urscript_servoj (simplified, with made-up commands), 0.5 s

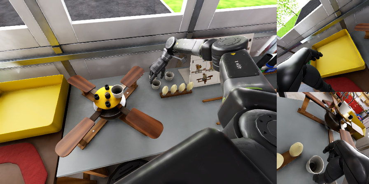R joints 81 51 -109 52 -40 75 69, 476 -388 77, 0 0 -100, -12 99 0, 47, tips 15 4 124, 15 89 125, 6 43 74, -10 40 66, -21 39 60. L joints 117 77 -104 116 77 -69 42, 447 351 325, 0 0 -100, -100 0 0, 96, tips 15 12 123, 21 -106 124, 4 -106 125, -13 -107 122, -28 -104 102. Torso joints 357. Base. Head -28 52. Camera 61 -35 641, 54 -29 -79, -47 -88 0
right: servoj([1.4105, 0.8982, -1.9065, 0.9152, -0.6915, 1.3051, 1.2031])
right: rq_move(130)
right: set_thumb([0.015, 0.004, 0.124])
right: set_index([0.015, 0.089, 0.125])
right: set_middle([0.006, 0.043, 0.074])
right: set_ring([-0.010, 0.040, 0.066])
right: set_little([-0.021, 0.039, 0.060])
left: servoj([2.0451, 1.3457, -1.8216, 2.0244, 1.3397, -1.2108, 0.7269])
left: rq_move(0)
left: set_thumb([0.015, 0.012, 0.123])
left: set_index([0.021, -0.106, 0.124])
left: set_middle([0.004, -0.106, 0.125])
left: set_ring([-0.013, -0.107, 0.122])
left: set_little([-0.028, -0.104, 0.102])
set_torso([0.357])
set_base([0.000, 0.000, 0.0000])
set_head([-0.4881, 0.9088])

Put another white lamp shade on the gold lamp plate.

right: servoj([1.3338, 0.8568, -1.8924, 0.8413, -0.6727, 1.2852, 1.1459])
right: set_thumb([0.015, 0.004, 0.125])
set_head([-0.4863, 0.9071])
